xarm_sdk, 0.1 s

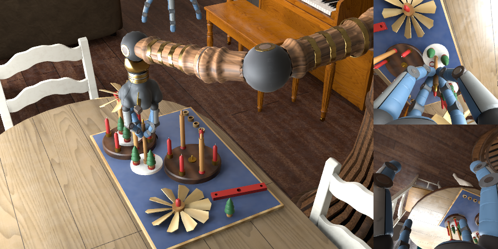R 685 -493 310, 0 0 -100, 0 100 0, 195, tips 0 -110 179, 109 0 179, 0 109 179, -109 0 179. L 804 133 198, 0 0 -100, 73 68 0, 6, tips 0 14 179, 14 0 179, 1 -12 180, -12 0 179. Camera 733 1381 1055, -4 -83 -56, -100 7 -3
right.set_servo_cartesian([684.5, -492.7, 310.0, 180.0, -0.1, -180.0])
right.set_gripper_position(850)
right.move_thumb(0.0, -109.6, 178.9)
right.move_index(109.4, 0.0, 179.0)
right.move_middle(0.0, 109.4, 179.0)
right.move_ring(-109.4, 0.0, 179.0)
left.set_servo_cartesian([804.4, 132.7, 198.4, 179.9, 0.2, 133.1])
left.set_gripper_position(28)
left.move_thumb(0.0, 13.8, 179.3)
left.move_index(14.0, 0.3, 178.6)
left.move_middle(0.9, -12.1, 179.6)
left.move_ring(-12.1, 0.0, 179.1)

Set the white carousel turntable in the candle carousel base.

right.set_servo_cartesian([684.4, -493.0, 309.7, 180.0, -0.1, -180.0])
left.set_servo_cartesian([786.5, 126.8, 245.6, 179.9, 0.1, 126.1])
left.set_gripper_position(0)
left.move_thumb(0.0, 0.8, 171.3)
left.move_index(-3.0, -0.7, 168.6)
left.move_middle(-0.1, 6.9, 167.6)
left.move_ring(5.8, 0.0, 168.1)
